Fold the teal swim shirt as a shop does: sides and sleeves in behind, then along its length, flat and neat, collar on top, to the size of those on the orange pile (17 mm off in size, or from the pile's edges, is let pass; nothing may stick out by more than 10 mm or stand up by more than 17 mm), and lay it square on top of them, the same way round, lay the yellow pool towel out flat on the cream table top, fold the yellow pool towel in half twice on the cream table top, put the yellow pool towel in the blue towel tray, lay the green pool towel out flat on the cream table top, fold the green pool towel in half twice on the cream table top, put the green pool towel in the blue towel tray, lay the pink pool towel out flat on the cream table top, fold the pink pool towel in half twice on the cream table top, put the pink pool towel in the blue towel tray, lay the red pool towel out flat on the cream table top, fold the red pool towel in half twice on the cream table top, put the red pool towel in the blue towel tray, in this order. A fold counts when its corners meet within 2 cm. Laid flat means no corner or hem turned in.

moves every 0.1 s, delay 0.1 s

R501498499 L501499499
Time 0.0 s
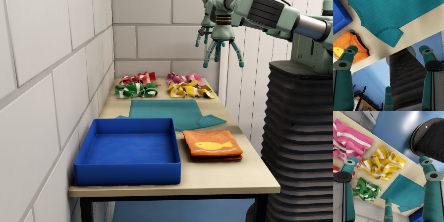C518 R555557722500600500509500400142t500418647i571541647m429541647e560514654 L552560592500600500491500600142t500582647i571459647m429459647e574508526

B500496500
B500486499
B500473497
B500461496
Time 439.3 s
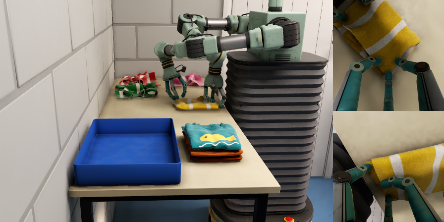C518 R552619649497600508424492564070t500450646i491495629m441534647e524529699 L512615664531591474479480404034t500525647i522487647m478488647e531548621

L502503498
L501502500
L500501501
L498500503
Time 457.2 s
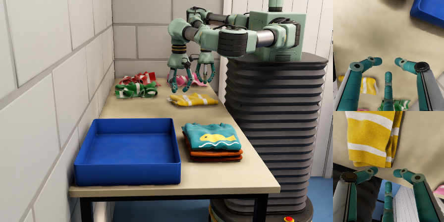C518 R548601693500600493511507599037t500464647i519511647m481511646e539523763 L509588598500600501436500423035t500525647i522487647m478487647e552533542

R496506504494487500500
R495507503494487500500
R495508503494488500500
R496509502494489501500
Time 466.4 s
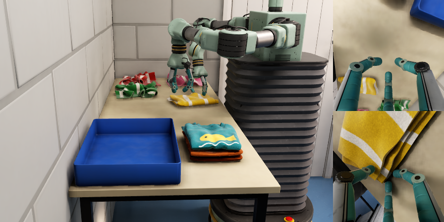C518 R544621696510594467473534590040t500457646i517510646m482510646e552539779 L509588598500600501436500423035t500525647i522487647m478487647e552534542

Ri502500502m499501502
R501501499i503501502
Ri504501503m498501503
Ri505502502m497502502
Rt500510500i506503502m496503502
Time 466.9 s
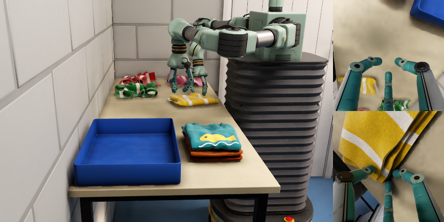C518 R544621696510594467473535590039t500457646i517510647m483510647e552539779 L509588598500600501436500423035t500525647i522487647m478487647e552534542

R501502499t500520501i507503502m494503502
Rt500519500i507504501m493504501
hold
Ri506505501m492504501
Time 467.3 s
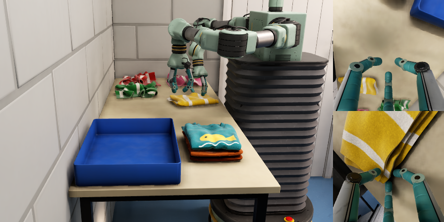C518 R544621696510594467473535590031t500473647i519511647m482511647e552539779 L509588598500600501436500423035t500525647i522487647m478487647e552534542

Ri505504502m493503502
Ri503503502m494502502
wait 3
Rt500512499i497498500m504498500
Ri496497500m506498500
Ri495497500m508497500
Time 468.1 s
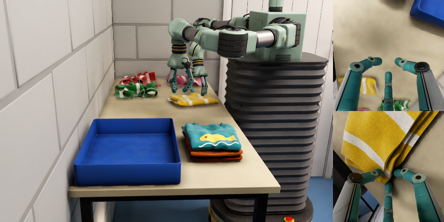C518 R544621696510594466473535590031t500476647i519511647m480511646e552539779 L509588598500600501436500423035t500525647i522487647m478487647e552534542

Ri495497500m507497500
Rm504498500
Ri498497500m500499500
Ri500498499m496500499
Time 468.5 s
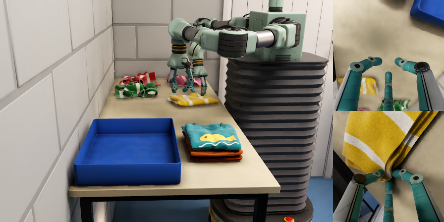C518 R543621696509594466473535590022t500480648i516510647m486509647e552539779 L509588598500600501436500423035t500525647i522487647m478487647e552534542

Ri502499498m495501499
Ri503499497
Ri504499498m498501500
Ri501500500
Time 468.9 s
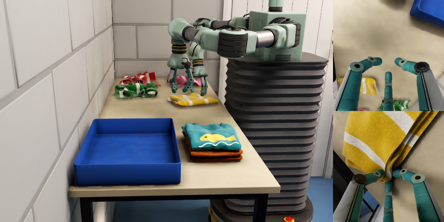C518 R543621696510594466473535590025t500480648i518510645m482510646e552539779 L509588598500600501436500423035t500525647i522487647m478487647e552534542

Ri500500501
Rm500500501
Ri498499501
hold
R502499502t500493498i503502500m495503500
R502492503502500500500t500484498i511506500m487507500
R502483503t500482497i512507500m486508499
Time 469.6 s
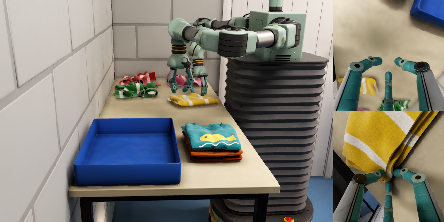C518 R544621696510594466473535590027t500480648i519511647m482511647e552539779 L509588598500600501436500423035t500525647i522487647m478487647e552534542

R501476502503501500500t500484498i509505500m491505500
R502473501503502500500t500495500i502501500m498501500e497480498
R503473500505503501500t500502501
R504474499507505501500t500505502
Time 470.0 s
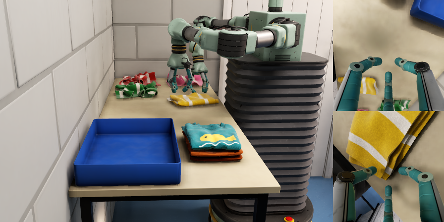C518 R544615697509594468474533591056t500461645i530518647m470517646e552535780 L509588598500600501436500423035t500525647i522487647m478487647e552534542

R505475498509508501500t500504501
R506477497511511501500
R508480496513514502500t500501500
R509483495515516502500
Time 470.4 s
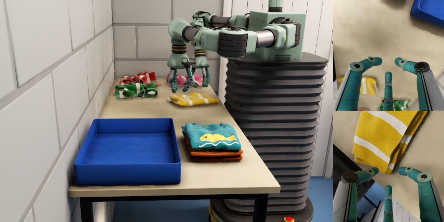C518 R545607696507597476481525595051t500466647i529517647m471517647e549528777 L509588598500600501436500423035t500525647i522487647m478487647e552534542

R510487493515517502500
R509490492515517502500
R509494492513515502500
R507496494511512501500
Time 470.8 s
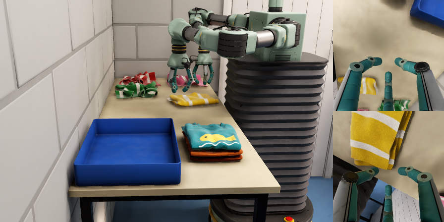C518 R547603695502600491498509600051t500467647i529517647m471517647e541524767 L509588598500600501436500423035t500525647i522487647m478487647e552534542

R505498496507508501500
hold
R502499500
hold
